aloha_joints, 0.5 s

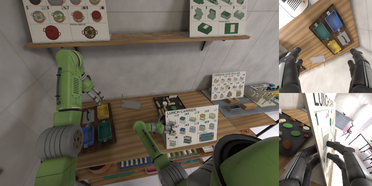R joints -8 -22 63 43 68 124 -61, 437 -382 1008, -8 -94 -34, -90 -9 43, 0, tips 18 -4 145, 18 9 145, -18 9 145, -18 -4 145. L joints -10 38 66 24 108 161 -13, 640 99 1265, 17 -3 -99, 65 75 9, 126, tips 18 74 147, 18 -74 147, -18 -74 147, -18 74 147. Torso joints 829. Base. Camera 114 -27 1686, 72 -25 -65, -32 -95 0
[-0.174, 0.662, 1.144, 0.419, 1.888, 2.818, -0.227, 1.00, 0.018, 0.074, 0.147, 0.018, -0.074, 0.147, -0.018, -0.074, 0.147, -0.018, 0.074, 0.147, -0.133, -0.380, 1.107, 0.759, 1.192, 2.162, -1.071, 0.00, 0.018, -0.004, 0.145, 0.018, 0.009, 0.145, -0.018, 0.009, 0.145, -0.018, -0.004, 0.145, 0.829, 0.000, 0.000, 0.000]

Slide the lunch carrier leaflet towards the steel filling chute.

[-0.175, 0.665, 1.141, 0.419, 1.888, 2.817, -0.226, 1.00, 0.018, 0.074, 0.147, 0.018, -0.074, 0.147, -0.018, -0.074, 0.147, -0.018, 0.074, 0.147, 0.094, -0.443, 1.081, 0.871, 1.333, 1.857, -1.009, 0.00, 0.018, 0.014, 0.134, 0.018, -0.017, 0.130, -0.018, -0.017, 0.130, -0.018, 0.022, 0.127, 0.829, 0.000, 0.000, 0.000]
